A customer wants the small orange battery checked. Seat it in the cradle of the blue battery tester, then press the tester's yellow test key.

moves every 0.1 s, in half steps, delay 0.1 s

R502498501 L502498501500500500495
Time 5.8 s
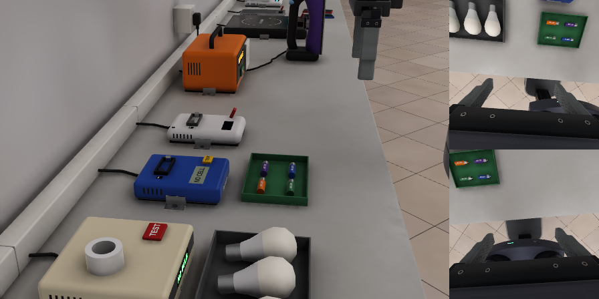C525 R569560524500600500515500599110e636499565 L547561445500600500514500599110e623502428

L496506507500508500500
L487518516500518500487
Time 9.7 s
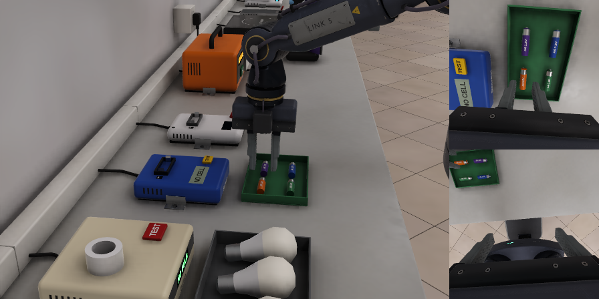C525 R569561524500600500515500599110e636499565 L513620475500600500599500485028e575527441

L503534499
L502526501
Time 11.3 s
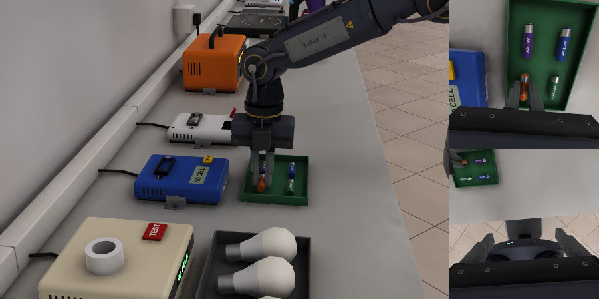C525 R569561524500600500515500599110e636499565 L512621475499600500599501486013e574527441

L464410504499500506500
L435424505501500512500
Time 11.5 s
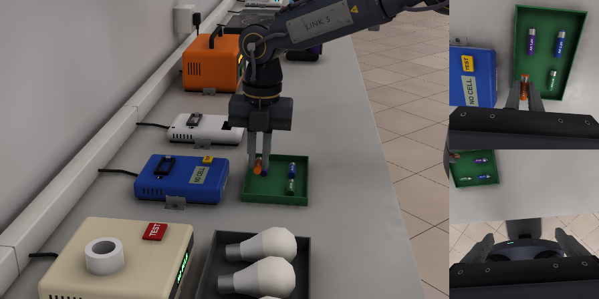C525 R569560524500600500515500599110e636499565 L509612475497600500599503486013e576526442

L409450507503500517500
L393476511503500520500
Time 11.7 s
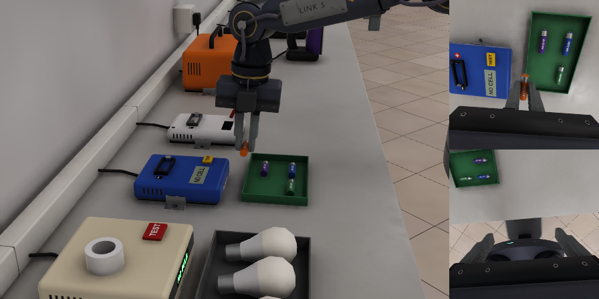C525 R569560524500600500515500599110e636499565 L500606476492600501599508486013e574528444

L386490512503500521500
L389502511503498521500
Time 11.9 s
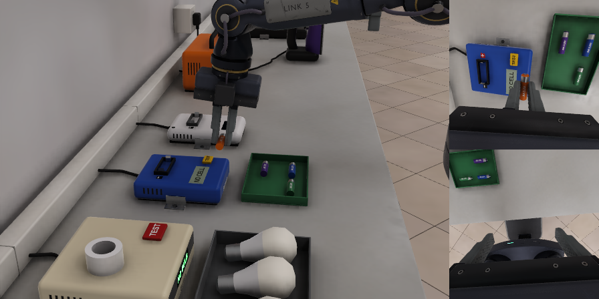C525 R569561524500600500515500599110e636499565 L488605477485599502598515486013e569534447

L397510508503498520500
L419520506502500514500
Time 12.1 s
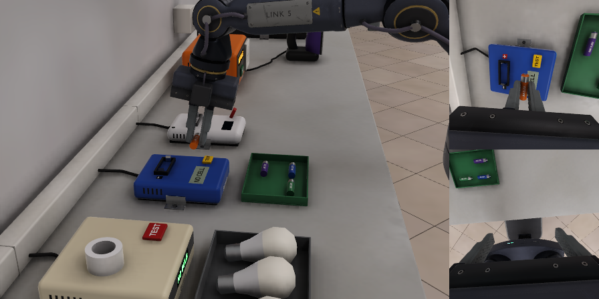C525 R569561524500600500515500599110e636499565 L477606478479598503597521487013e564542452

L442528504500500509500
L471522503
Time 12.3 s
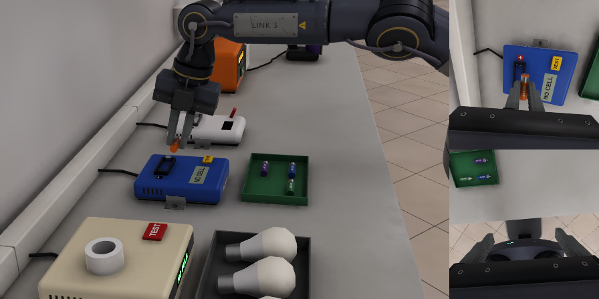C525 R569561524500600500515500599110e636499565 L470609478476597503596524487013e560549456

hold
L502498501
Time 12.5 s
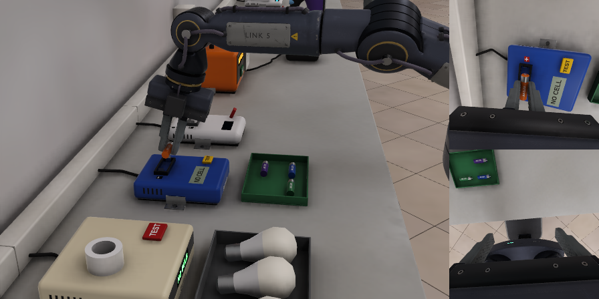C525 R569561524500600500515500599110e636499565 L469610479475597503596525487013e560551456

L503498499
hold
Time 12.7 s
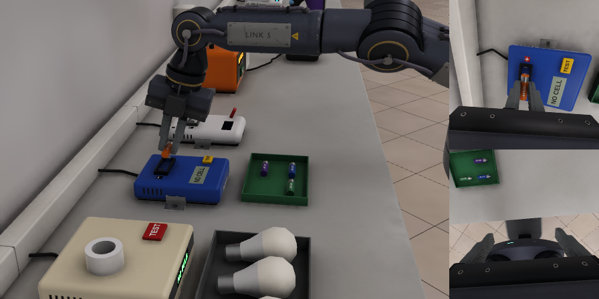C525 R569560524500600500515500599110e636499565 L469610479475597503596525487013e559551457

hold
hold
hold
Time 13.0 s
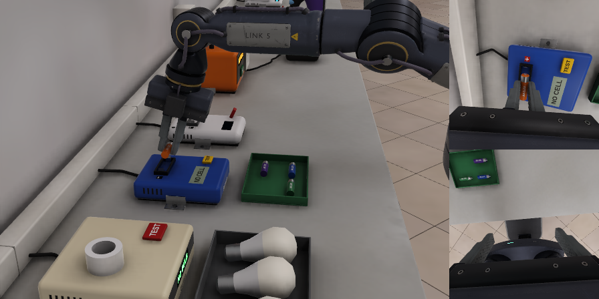C525 R569560524500600500515500599110e636499565 L469610479475597503596525487013e559551457

hold
L503496499
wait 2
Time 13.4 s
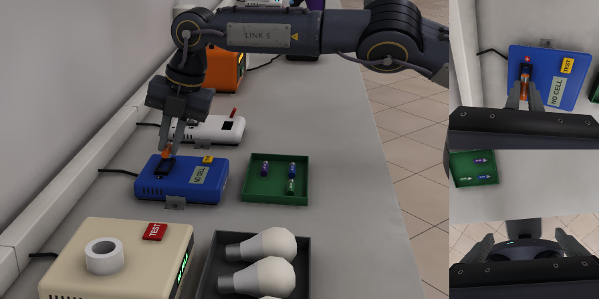C525 R569560524500600500515500599110e636499565 L469610478475597503596525487013e559551457

hold
L499510502500502500500
L495522504
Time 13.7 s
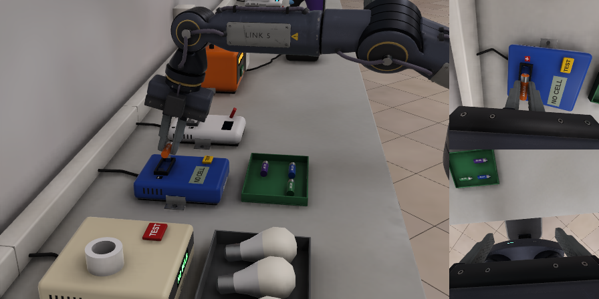C525 R569560524500600500515500599110e636499565 L468610478475597503596525486013e559552457

L495528504501502498500
L498522504
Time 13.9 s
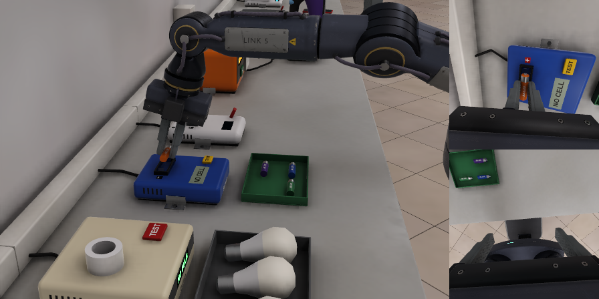C525 R569561524500600500515500599110e636499565 L468614479476597503596524486013e558555458

L502516501
L503512499500500500510
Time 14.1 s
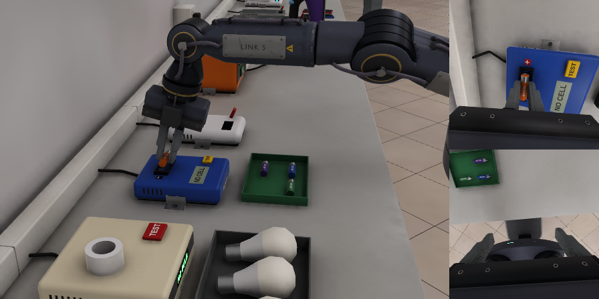C525 R569561524500600500515500599110e636499565 L467616479476597504596524486013e558556458

L503508499500500500509
hold
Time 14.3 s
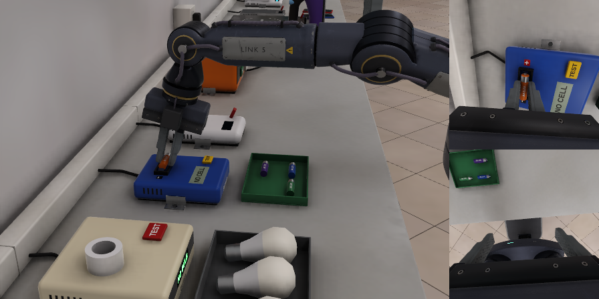C525 R569560524500600500515500599110e636499565 L467616479476597504596525486018e558557458

L504502500500500500500
hold
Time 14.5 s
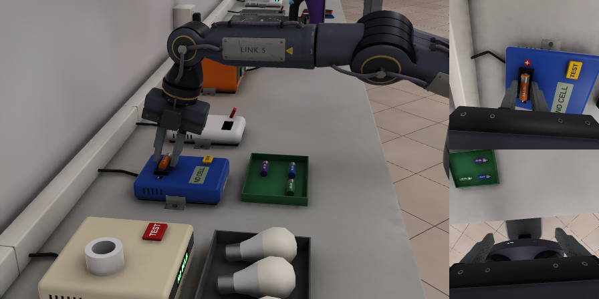C525 R569560524500600500515500599110e636499565 L467616479476597504596525486022e558556458

hold
hold
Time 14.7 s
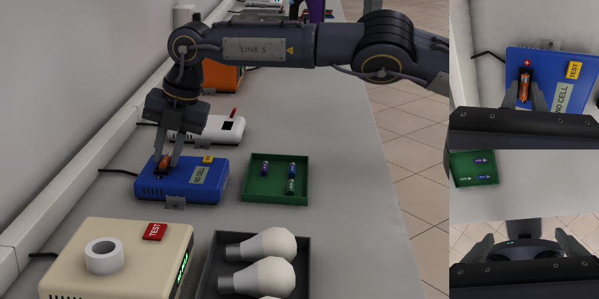C525 R569561524500600500515500599110e636499565 L467616479476597504596525486022e558556458

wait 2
L507494499
L509486500
L507478499
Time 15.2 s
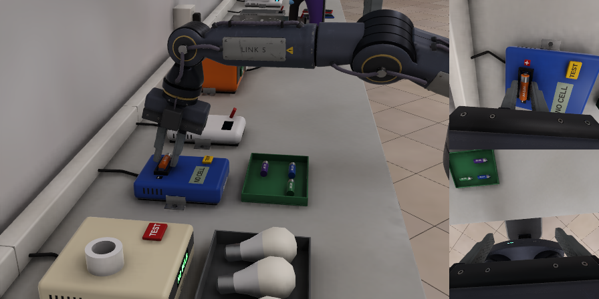C525 R569561524500600500515500599110e636499565 L468616479476597504596524486022e558555457

L507478499
L507486499
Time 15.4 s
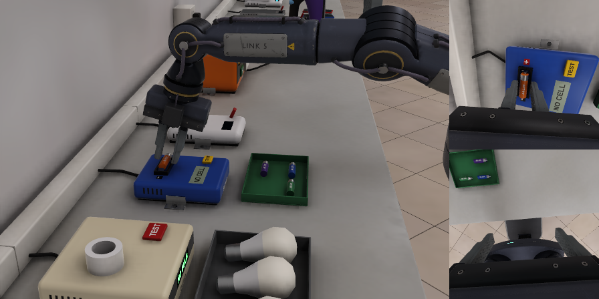C525 R569560524500600500515500599110e636499565 L468614479476597504596524486022e559554457

hold
hold
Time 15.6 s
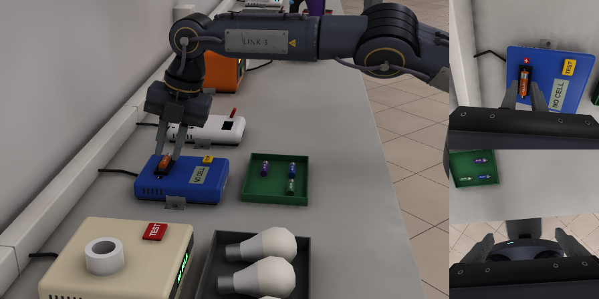C525 R569560524500600500515500599110e636499565 L469613479476597504596524486022e559553457

L502498501500500500478
hold
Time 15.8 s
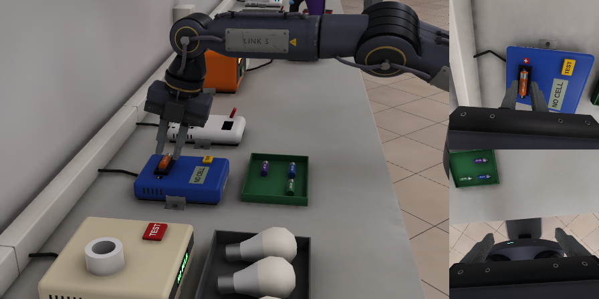C525 R569560524500600500515500599110e636499565 L468613479476597504596524486022e559553457

hold
hold
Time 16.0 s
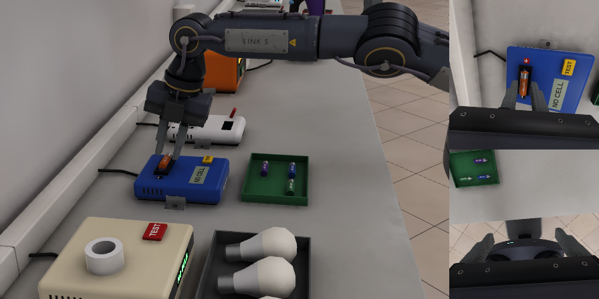C525 R569560524500600500515500599110e636499565 L468613479476597504596524486022e559553457

hold
hold
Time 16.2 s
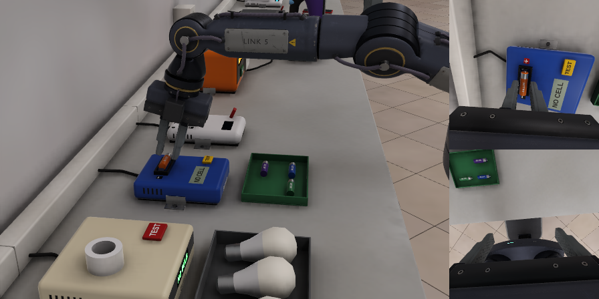C525 R569560524500600500515500599110e636499565 L468613479476597504596524486005e559553457

L503500499
L503506499
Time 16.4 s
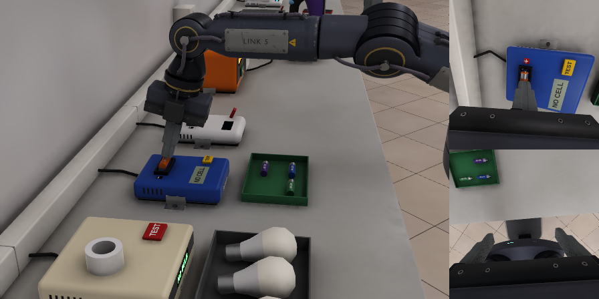C525 R569560524500600500515500599110e636499565 L468613479476597504596524486000e559553457

L500514500
L500518500
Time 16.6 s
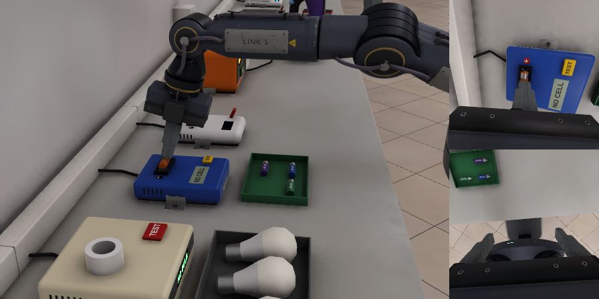C525 R569560524500600500515500599110e636499565 L468614479476597504596524486000e558554457

L503520499
L503526499
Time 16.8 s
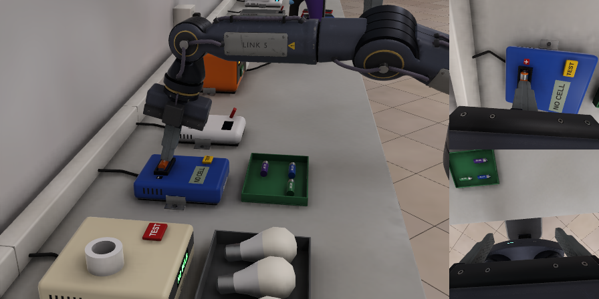C525 R569560524500600500515500599110e636499565 L468615479476597504596525486000e558554457

L503528499
hold
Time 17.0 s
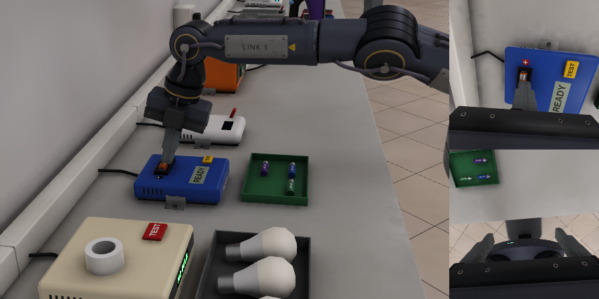C525 R569560524500600500515500599110e636499565 L468616479475597504596525486000e558555457

L503524499
hold
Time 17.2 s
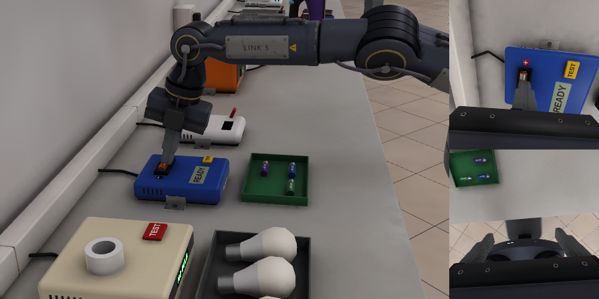C525 R569560524500600500515500599110e636499565 L468616479475597504596526486000e558555457

hold
hold
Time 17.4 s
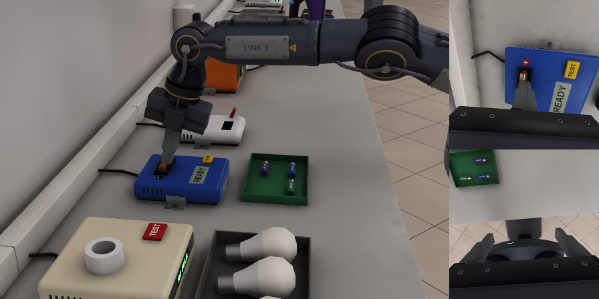C525 R569561524500600500515500599110e635499565 L468616479474597504596526486000e558555457

L507494499
L517470502499500493500
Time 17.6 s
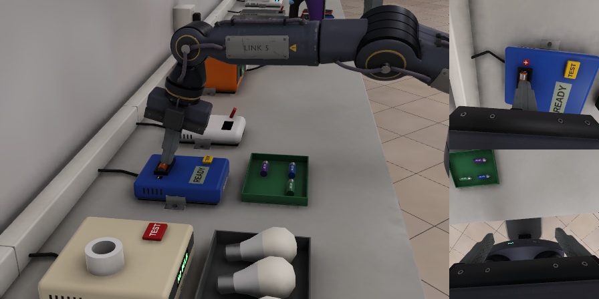C525 R569561524500600500515500599110e636499565 L468616479474597504596526486000e558554457

L548460516497500483500
L583470531497500471500
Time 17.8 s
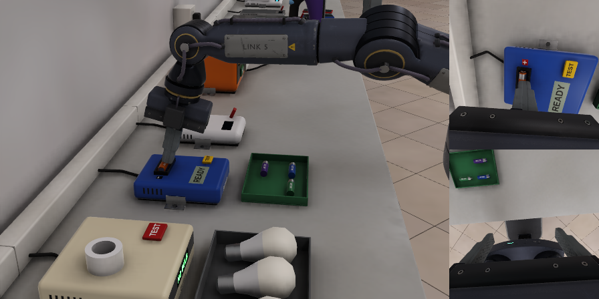C525 R568561524500600500515500599110e636499565 L469613479478597504596522486000e559552457

L594498536496500469500
L583518531495500470500
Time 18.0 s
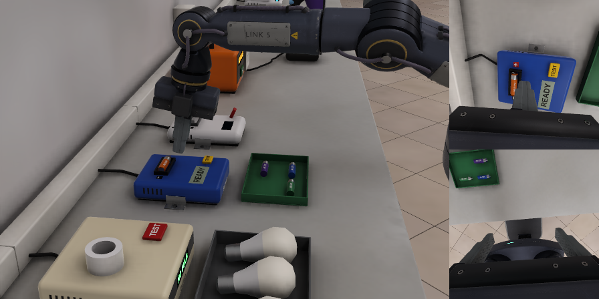C525 R569560524500600500515500599110e636499565 L479611483488599502598512485000e561548458

L554532518497500480500
L521536506
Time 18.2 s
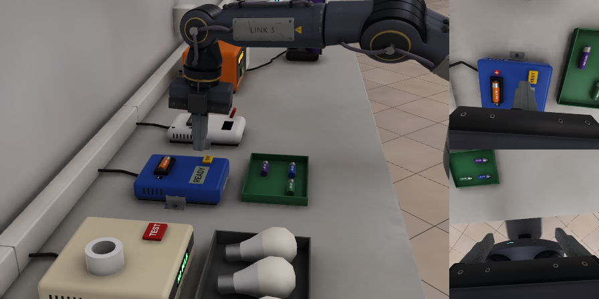C525 R569560524500600500515500599110e636499565 L486613486498600500599502485000e561548459

L505532498
L503524499
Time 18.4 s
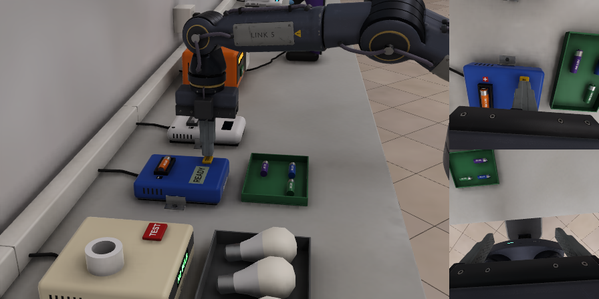C525 R569560524500600500515500599110e636499565 L487617486500600500599500485000e560549458

L503512499
L503510499
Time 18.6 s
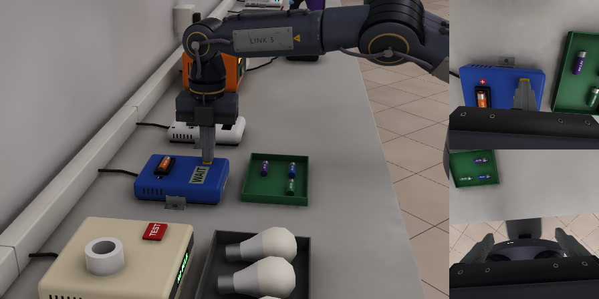C525 R569560524500600500515500599110e636499565 L487618486499600500599501485000e560549458

hold
hold
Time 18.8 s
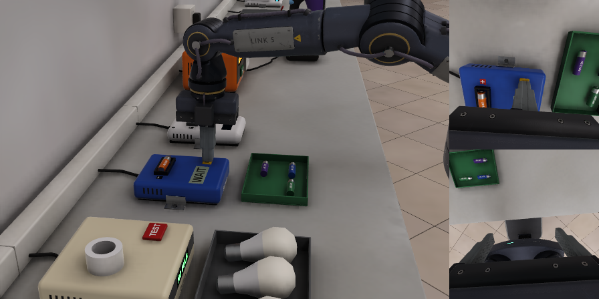C525 R569561524500600500515500599110e636499565 L487618486499600500599501485000e560549458

L507478499500500500540
L513444497500500500540
L527412496500500500540
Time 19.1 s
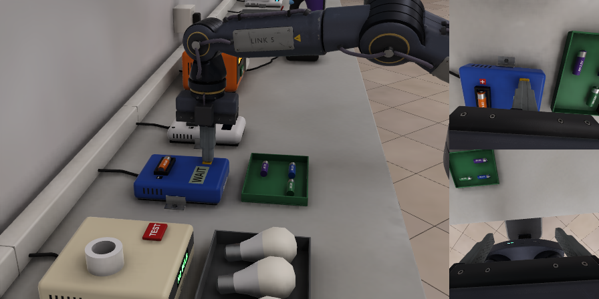C525 R569561524500600500515500599110e636499565 L488616486499600500599501485000e562546458

L543400495500500500540
L560398492500500500540
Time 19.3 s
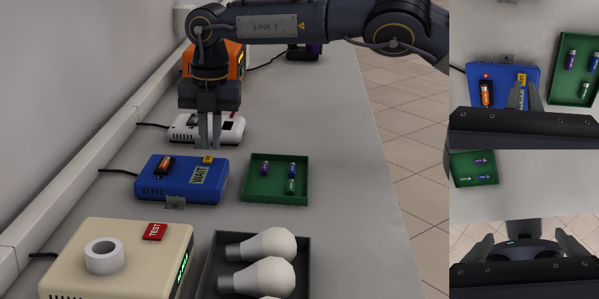C525 R569561524500600500515500599110e636499565 L490607486499600500599501485026e565539456

L567404492500500500540e548426464
L561420491500500500540
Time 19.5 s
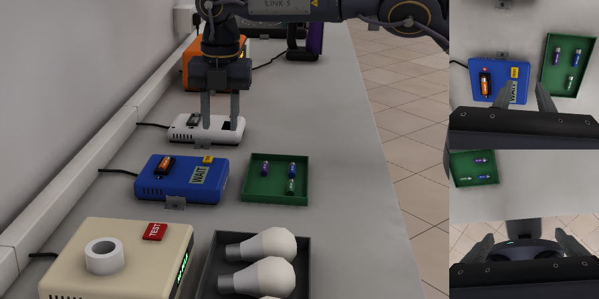C525 R569560524500600500515500599110e636499565 L497596485499600500599501485055e571531452

L547440492501500498540
L528466498501500498534
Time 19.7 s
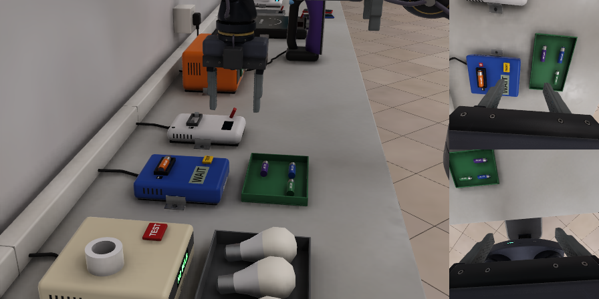C525 R569560524500600500515500599110e636499565 L502589484499600500599501485083e575526449

hold
hold
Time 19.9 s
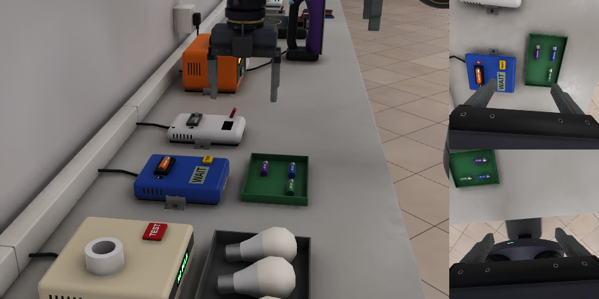C525 R569560524500600500515500599110e636499565 L505586484499600501599501485110e576525449

hold
L503498499
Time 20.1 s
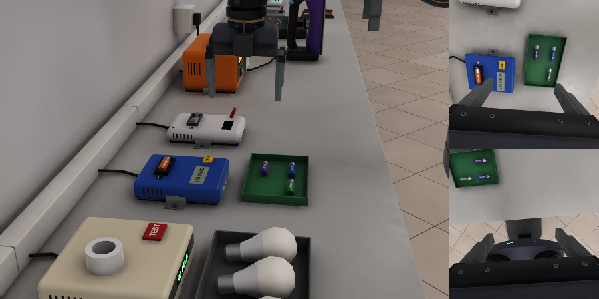C525 R569561524500600500515500599110e636499565 L505586484500600501599500485110e575525449

hold
L503498499
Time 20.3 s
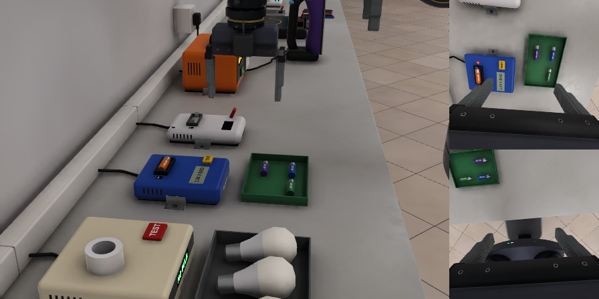C525 R569560524500600500515500599110e636499565 L505586484500600501599500485110e575525449

hold
hold
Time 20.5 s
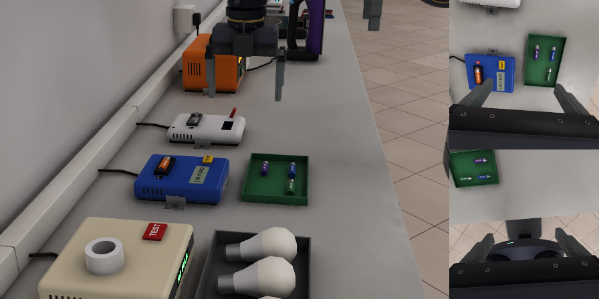C525 R569560524500600500515500599110e636499565 L505586484500600501599500485110e575525449

hold
hold
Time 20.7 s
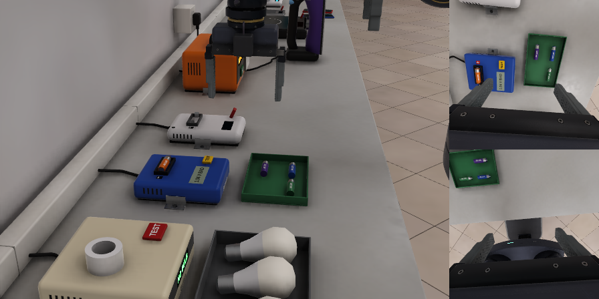C525 R569560524500600500515500599110e636499565 L505586484500600501599500485110e575525449

hold
hold
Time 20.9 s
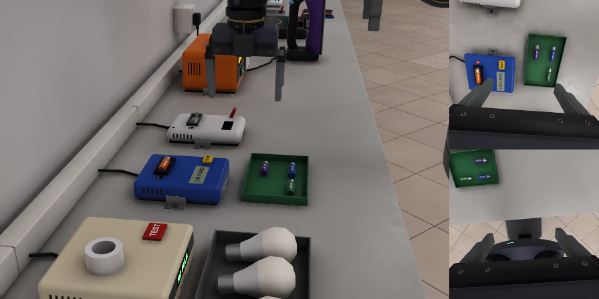C525 R569560524500600500515500599110e636499565 L505586484500600501599500485110e575525449

done
